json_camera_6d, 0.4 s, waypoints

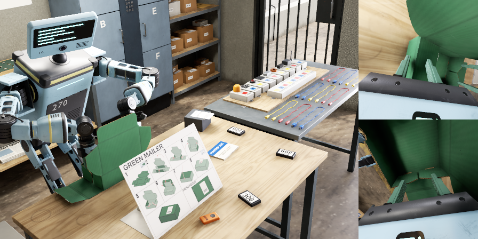R -385 214 1754, 5 90 43, 72 27 -64, 65. L -218 132 1889, 17 97 -15, -65 -1 -76, 41. Base. Camera 1021, -5 -90 -44
{"right": {"position": [-0.385, 0.214, 1.754], "rotation": [0.694, -0.341, 0.634, 0.718, 0.268, -0.642], "gripper": 0.065}, "left": {"position": [-0.218, 0.132, 1.889], "rotation": [0.742, -0.225, -0.631, -0.650, -0.009, -0.760], "gripper": 0.041}, "base": [0.000, 0.000, 0.000]}

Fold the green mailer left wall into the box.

{"right": {"position": [-0.387, 0.228, 1.761], "rotation": [0.695, -0.340, 0.634, 0.718, 0.286, -0.634], "gripper": 0.072}, "left": {"position": [-0.230, 0.155, 1.885], "rotation": [0.655, -0.209, -0.726, -0.678, 0.261, -0.687], "gripper": 0.036}, "base": [0.000, 0.000, 0.000]}
